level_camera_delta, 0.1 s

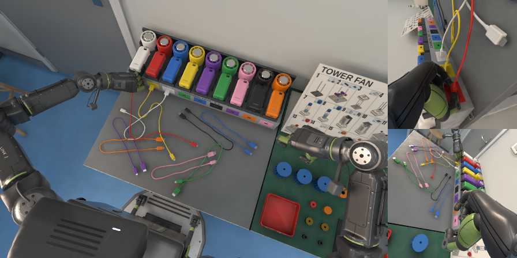R 294 730 171, 0 100 0, -80 0 60, 26, tips 16 19 106, 16 75 108, 6 44 74, -10 40 66, -21 39 60. L -225 917 516, 28 67 68, -93 1 36, 5, tips 18 -32 107, 18 -60 108, 7 -45 63, -10 -43 56, -22 -42 51. Base. Camera 951, 1 95 32, 100 -1 0

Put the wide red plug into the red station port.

R500500500500500500499t500500500i500500500m500500499r500500500l500500500 L500500497499500501495t502483490i504516490m500501501r500500500l501499499 B500500500
